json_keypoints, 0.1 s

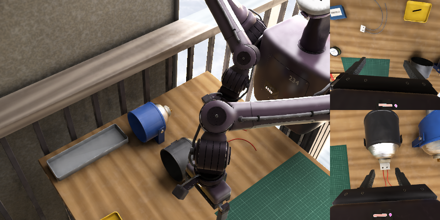R 348 -68 119, 34 1 -94, 4 -100 0, 58. L 575 168 237, 0 0 -100, 0 -100 0, 110. Base. Camera 921 504 1100, -38 -56 -74, -83 56 0
{"right": {"points": [306.9, -70.0, 232.2, 346.1, -29.2, 119.4, 349.4, -107.5, 119.4]}, "left": {"points": [574.7, 168.0, 356.8, 574.5, 103.0, 236.8, 574.6, 233.0, 236.8]}, "base": [0.0, 0.0, 0.000]}

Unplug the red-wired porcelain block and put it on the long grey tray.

{"right": {"points": [310.7, -69.6, 219.6, 350.0, -28.8, 106.8, 353.3, -107.0, 106.8]}, "left": {"points": [574.7, 167.8, 356.8, 574.4, 102.9, 236.7, 574.5, 232.9, 236.8]}, "base": [-0.1, 0.0, 0.000]}
